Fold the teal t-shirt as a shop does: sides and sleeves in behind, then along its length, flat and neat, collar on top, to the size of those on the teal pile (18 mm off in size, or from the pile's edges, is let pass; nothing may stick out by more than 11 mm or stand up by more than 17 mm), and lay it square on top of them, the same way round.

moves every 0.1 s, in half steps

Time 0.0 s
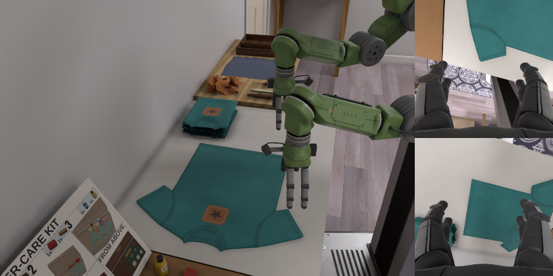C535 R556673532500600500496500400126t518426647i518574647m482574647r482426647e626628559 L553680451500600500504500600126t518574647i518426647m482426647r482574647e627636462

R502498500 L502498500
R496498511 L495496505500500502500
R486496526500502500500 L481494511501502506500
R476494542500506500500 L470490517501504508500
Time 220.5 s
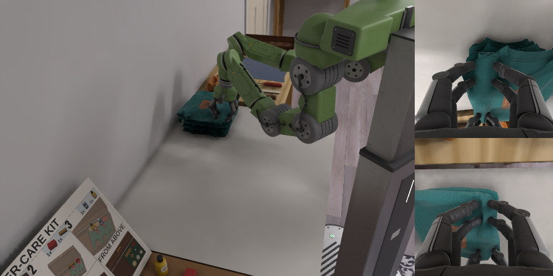C535 R516709631488599499595511472015t518484646i518514646m482515646r482486646e591652593 L506710594488599508405486528027t519522646i518478646m482478646r482522646e553677530

Rt500497501i500506501m500505501r500494501 Lt500489497i500517495m500516495r500484495
Rt500496501m500505501r500494501 L502504500t500492498i500511497m500512497r500489497
R502500498i500505500m500505500r500495500 Lt500496499i500504499m500504499r500496499
Rt500497500m500505500r500496500 Lt500500501i500499501m500500501r500501501
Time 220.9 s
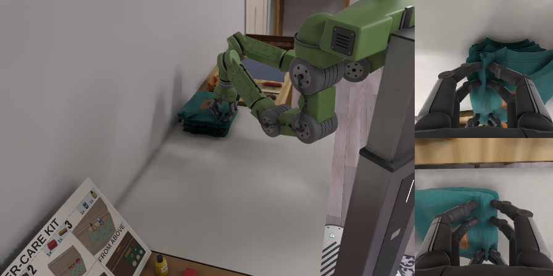C535 R516709631488599499595511472023t518480647i518520646m482519646r482481646e591652593 L506710594488599507405486528008t519514644i518490643m482488644r482511643e554678530

Ri500503500 L502502500i500497502m500498502r500502502
R502502500i500501500m500503501r500497500 L500504500t500501501i500497502r500503502
Ri500499500m500502501r500499500 L500506500m500498502
R502500500t500501500i500497500m500499500r500503500 Lt500501501i500498501
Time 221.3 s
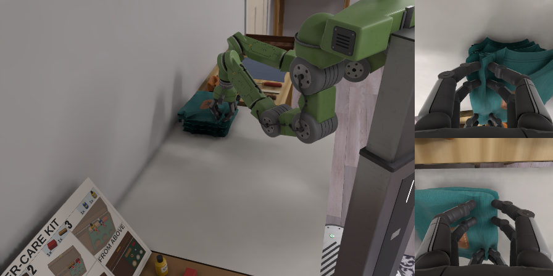C535 R516709631488599499595511472026t518479646i518521646m482521646r482479646e591652593 L506711594488599508405486528010t519514645i518487645m482488645r482512644e554678530

Rt500506498i500491497m500492497r500510497 Lm500497501r500503502
Rt500511496i500485494m500485494r500516494 L502504500m500497501
R502502500t500518493i500476489m500476490r500525489 Lt500502501i500497501r500504502
Rt500516494i500479491m500479491r500521491 Lt500504501i500495501m500495502r500506502
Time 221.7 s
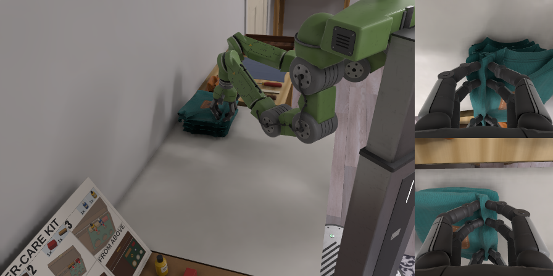C535 R516709631488599499595511472003t518489643i518508642m482508642r482492642e591653593 L506710594488599508405486528012t519514646i518487645m482487645r482512645e554678530

Rt500510497i500487495m500488496r500512496 Lt500506501i500493501m500493502r500508502
Rt500505499i500493499m500493499r500507499 Lt500506501m500492502
R502502500t500502500i500497500m500497500r500503500 Lt500506501i500493501m500492502r500508502
Rt500502500i500498500m500498500r500502500 L502504498t500503501i500496502r500506502
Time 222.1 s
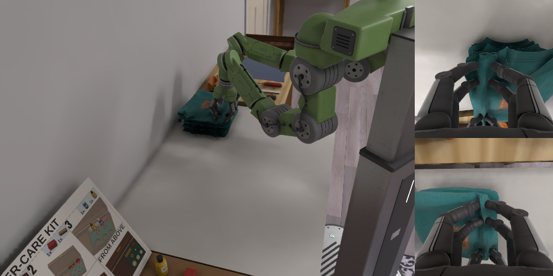C535 R516709631488599499595511472004t518489644i518509643m482509643r482492643e591653593 L506710594488599508405486528021t519520646i518482646m482484646r482517646e554678530

Rt500501500i500499500m500500501r500500501 Li500496502
Rt500499501i500502502m500502502r500497502 Lm500496501r500503501
Rt500497502i500505503m500505503r500494503 Lt500498499i500501499m500501500r500498499
Ri500506502m500506502r500494502 Lt500488496i500515495m500514495r500485495
Rt500497501i500505502m500506502r500494502 Lt500481492i500525488m500525489r500474488
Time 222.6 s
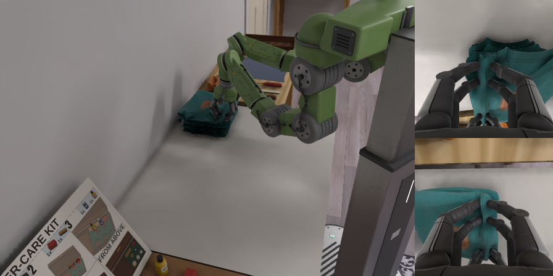C535 R516709631488599499595511472011t518486647i518513646m482513646r482488646e591653593 L506711594488599508405486528009t519514645i518489644m482489644r482512644e554678530

Ri500505502m500505502r500495502 Lt500479490i500529485m500529485r500471485
Rr500495501 Lt500481491i500525486m500527485r500473485
Rm500504501r500496501 L500502500t500486494i500520490m500522489r500478489
R502502498 L500504500t500488495i500517492m500519491r500481491
Lt500490496i500514494m500516493r500484493
Lt500493498i500510497m500511496r500488496
R502502500i500499500m500501501r500500501 Lt500495499i500507498m500509497r500491497
Rt500505500i500494499m500496500r500505500 Lt500485493i500521489m500522489r500477489
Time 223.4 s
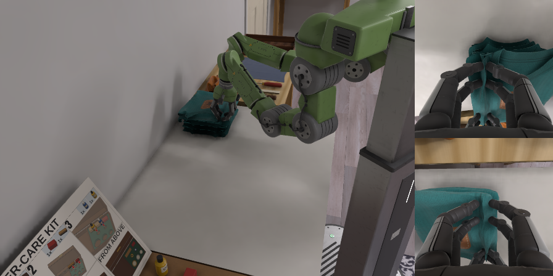C535 R516709631488599499595511472016t518485647i518516647m482516647r482484647e591652593 L506711594488599508405486528001t519510645i518493644m482492644r482509644e554678530

Rm500495500 Lt500474484i500535476m500537475r500463475
Rt500505500i500494499m500495500r500507499 Lt500471482i500538472m500540471r500460471
Rt500506500i500494500m500495500r500506500 L502504498t500471481i500538471r500460470
Rt500506500m500495500r500506500
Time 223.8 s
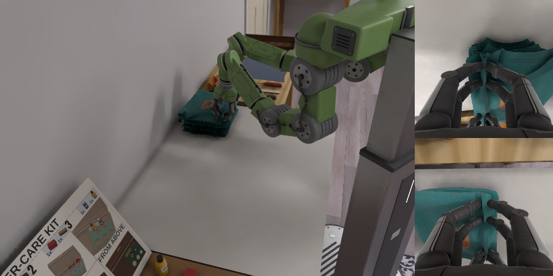C535 R516709631488599499595511472009t518488647i518514648m482512647r482489647e591652593 L506711594488599508405486528000t519509644i518493643m482492644r482508644e554678530

Rt500507499i500493499m500494499r500506499 L500504500
R502502498t500503499i500496499m500494500r500507499
Ri500497498m500494499r500507499
Rm500493499r500507499
R502502500t500504498i500493498m500495498r500508498
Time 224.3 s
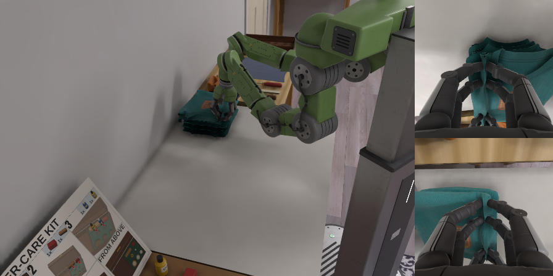C535 R516709631488599499595511471007t518490648i518513648m482509648r482492648e591652593 L506711594488599508405486528000t519509644i518493643m482492644r482508644e553678530

Rt500518491i500474487m500476487r500525486
Rt500529482i500459473m500460471r500540470 L500506500
Rt500535476i500453462m500452460r500547459
R502504500
Rm500453461 L502504498
Rt500533477i500453463
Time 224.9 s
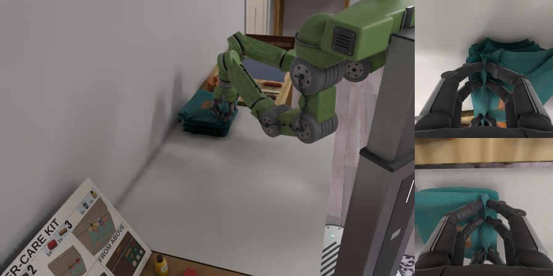C535 R516709631488599499595511472001t518493646i518510647m482509647r482493648e591652594 L506711594488599508405486528000t519509644i518493643m482492644r482508644e553678530

L500506500
hold
hold
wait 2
R502500500 L502500498
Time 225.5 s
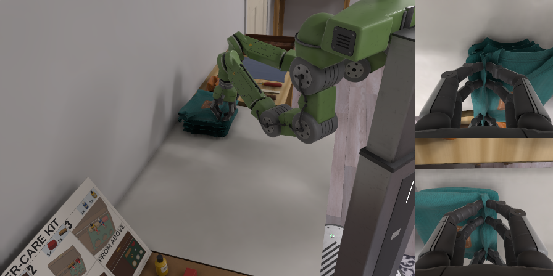C535 R516709631488599499595511471001t518493646i518510647m482509647r482493648e591652594 L506711594488599508405486528000t519509644i518493643m482492644r482508644e553678530

R502498500 L500496500
R502494500 L500494500
R502490498 L500488498
R502488498 L502484498
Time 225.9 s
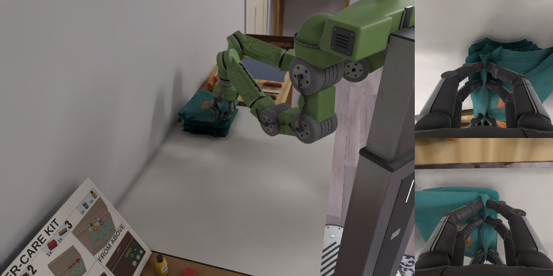C535 R516707631488599499595511472001t518493646i518510647m482508647r482493648e591652593 L505709594488599507405486528000t519509644i518493643m482492644r482508644e553677530

R502486500 L502482500
R504486499 L502484500
R504488499 L500484500
R502490500 L502486500
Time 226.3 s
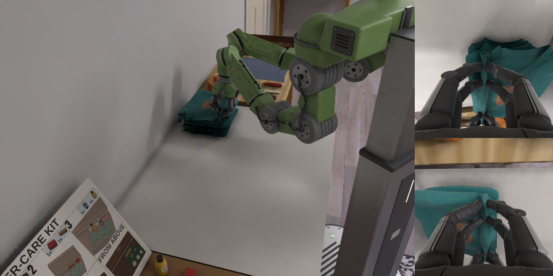C535 R516705631488599499595511472001t518493646i518510647m482508647r482493648e590651594 L505706594488599507405486528000t519509644i518493643m482493644r482508644e553675531

R502492500 L502490500
L502494500
hold
hold
L504502499
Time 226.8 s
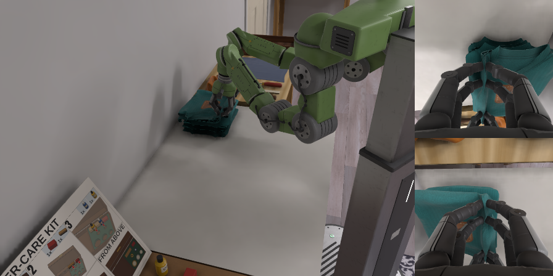C535 R515705631488599499595511472001t518493646i518510647m482508647r482493648e590650594 L505705594488599507405486528000t519509644i518493643m482493644r482508644e553674531

L504504499
L504508499
L504510499
L504510497
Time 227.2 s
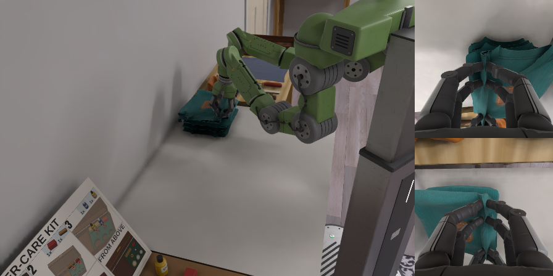C535 R516705631488599499595511472001t518493646i518510647m482508647r482493648e590650594 L505707594488599507405486528000t519509644i518493643m482493644r482508644e553675531

L504510497
L504510499
L504506499t500472482i500538472m500539471r500461471
L504502499t500480488i500529482m500530481r500470481
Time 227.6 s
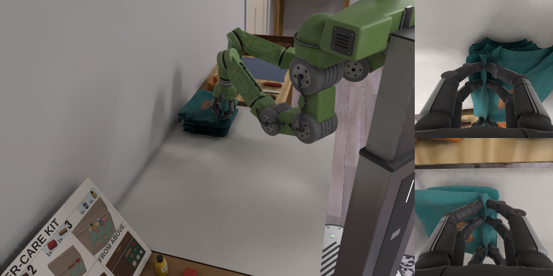C535 R516705631488599499595511472001t518493646i518510647m482508647r482493648e590650594 L505709594488599507405486528000t519509644i518493643m482493644r482508644e553676530

Lt500496498i500508497m500508496r500491496
Lt500508502i500491503m500491502r500508502
Lt500510502i500488503m500488503r500511503
Lt500510502i500486503m500487503r500512503
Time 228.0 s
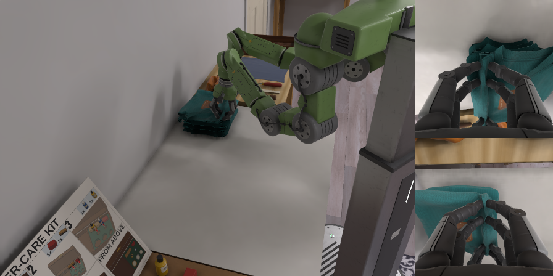C535 R516705631488599499595511472001t518493646i518510647m482508647r482493648e590650594 L506709594488599507405486528015t519517646i518485646m482485646r482515646e553677530

Lt500505501i500492502m500493502r500507502
Lt500501500i500498500m500498500r500502500
Lt500499500m500501500
R504496499 L502496500i500501500
L502494500
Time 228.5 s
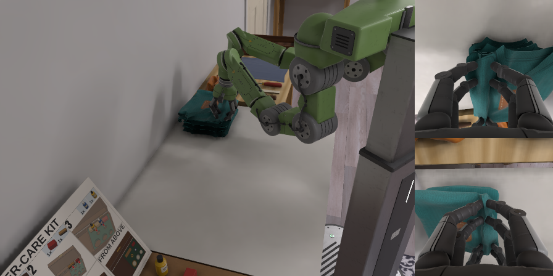C535 R516704631488599499595511472001t518493646i518510647m482508647r482493648e590650594 L506709594488599507405486528022t519519647i518481647m482481647r482518646e553676530

L504492499
L504494499
L502496500
hold
hold
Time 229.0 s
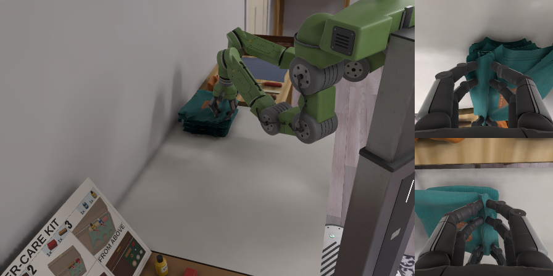C535 R516704631488599499595511472001t518493646i518510647m482508647r482493648e590650594 L506708594488599507405486528021t519519647i518481647m482481647r482519646e553676531

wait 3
Li500501500m500501500
Lt500495499i500507498m500507498r500494498
Lt500497500i500503500m500503500r500498500
Lt500495498i500508497m500508497r500492498
Lt500487495i500519492m500519492r500481493
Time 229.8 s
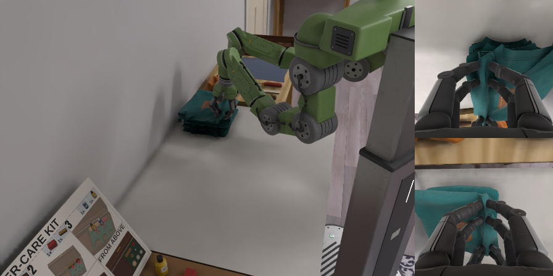C535 R516704631488599499595511472001t518493646i518510647m482508647r482493648e590650594 L506708594488599507405486528011t519514645i518487645m482488645r482513645e553676531

Lt500499500i500502500m500502500r500499500
Lt500491497i500512495m500512495r500488495
Lt500480489i500527484m500529483r500472483
Lt500470481i500539471m500540470r500460471
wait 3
L504496497
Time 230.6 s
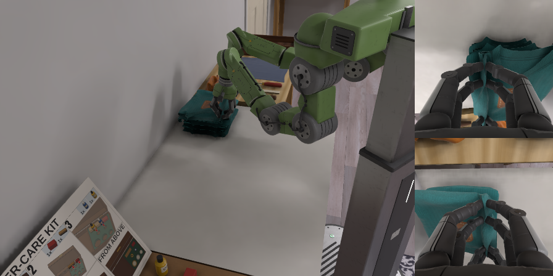C535 R516704631488599499595511472001t518493646i518510647m482508647r482493648e590650594 L506708594488599507405486528000t519509644i518493643m482493644r482509644e553676531

L504494497
L502490500
L502488500
L502486500
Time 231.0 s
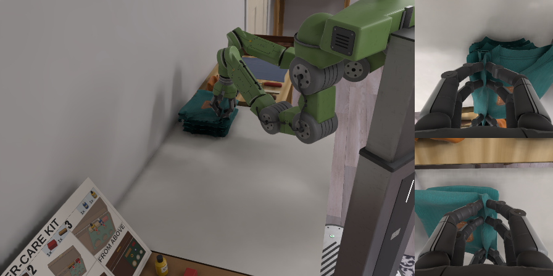C535 R516704631488599499595511472001t518493646i518510647m482508647r482493648e590650594 L506706594488599507405486528000t519509644i518493643m482493644r482509644e553675531

L502484500
L502482500
L504484497
L504486497
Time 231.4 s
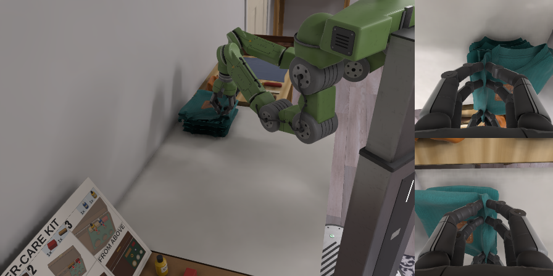C535 R516704631488599499595511472001t518493646i518510647m482508647r482493648e590650594 L506703594488599507405486528000t519509644i518493643m482493644r482509644e553673531

L504490499
L502492500
L502494500
hold
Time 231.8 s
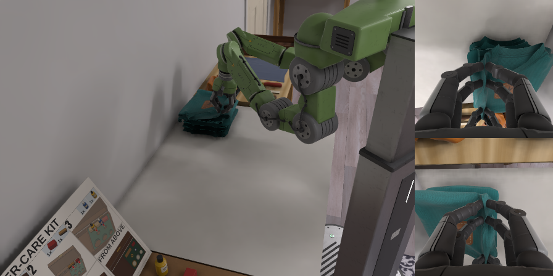C535 R516704631488599499595511472001t518493646i518510647m482508647r482493648e590650594 L506702594488599507405486528000t519509644i518493643m482493644r482509644e553672531

hold
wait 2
R502498500500502500500 L502494500
R502496500 L500488500498502502500
R502494498498502502500 L498484502
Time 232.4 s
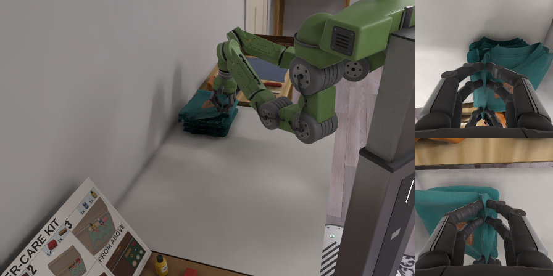C535 R515704631488599499595511471001t518493646i518510647m482508647r482493648e590650594 L505700594487599507405486529000t519509644i518493643m482493644r482509644e553671532

R502492498498504502500 L499482504500504502500
R500492500498504502500 L499480504501504504500
R498490500496504503500 L498478502499504504500
R500490500497506505500 L496476503499504504500
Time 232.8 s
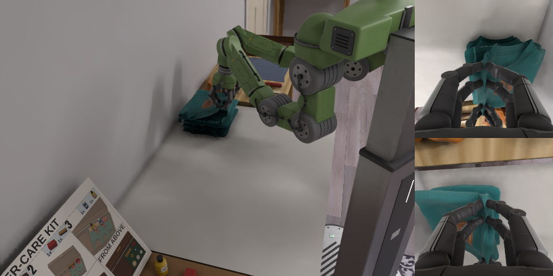C535 R514702631486599497594512467001t518493646i518510647m482508647r482493648e590649594 L504696595485599507407484532000t519509644i518493643m482493643r482509644e552669533

R500490500497506505500 L497476505501504504500
R500492500496504503500 L497476505501506504500
R500490500496504503500 L497476505499506504500
R500490500497504505500 L499476504499504504500
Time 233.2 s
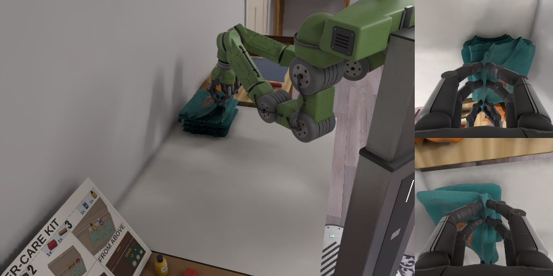C535 R514701631483598495592514463001t518493646i518510647m482508647r482493648e590649595 L503691596483598507408481536000t519509644i518493643m482493643r482509644e551666535

R500490500499504504500 L499478504500504502500
R500492500498504502500 L498478502500504502500
R500494498498504502500 L498480502501504504500
R502494500498504502500 L498484502
